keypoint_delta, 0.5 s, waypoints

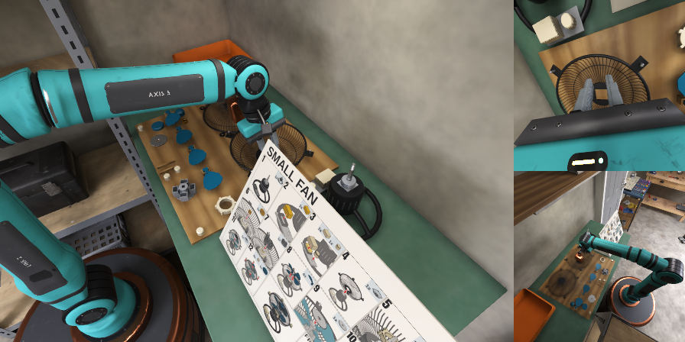R 14 537 554, 24 97 -4, -86 19 -48, 24. Base. Camera 637, -3 74 67, 100 5 0

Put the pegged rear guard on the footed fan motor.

R368512499523482540523497549 B500500500
